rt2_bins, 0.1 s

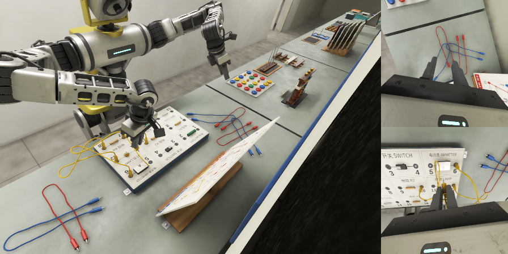R 373 -147 957, -16 -8 -98, 21 -98 5, 11. L 379 329 1061, 24 41 -88, 86 -50 0, 37. Base. Camera 779 -411 1470, -44 60 -67, 74 66 11

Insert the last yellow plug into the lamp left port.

0 116 136 125 125 149 128 255 128 128 128 128 128 128 170 128 128 128
